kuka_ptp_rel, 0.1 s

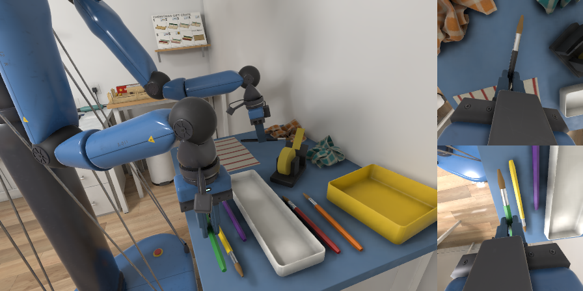R joints 32 -13 120 0 -107 -125, 306 -355 67, 0 0 -100, 100 5 0, 12. L joints -22 24 73 0 -87 0, 583 10 62, 16 -7 -98, -37 -93 0, 12. Torso joints 710. Base. Camera 275 -688 397, 18 89 -42, 97 -24 -10

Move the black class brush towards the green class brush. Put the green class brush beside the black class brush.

R: PTP_REL {A1 -0.60, A2 -0.06, A3 0.43, A4 0.01, A5 -0.36, A6 0.61}
R: GRIP(7.1)
L: PTP_REL {A1 0.30, A2 -1.48, A3 2.52, A4 0.54, A5 -1.07, A6 -3.26}
L: GRIP(7.1)
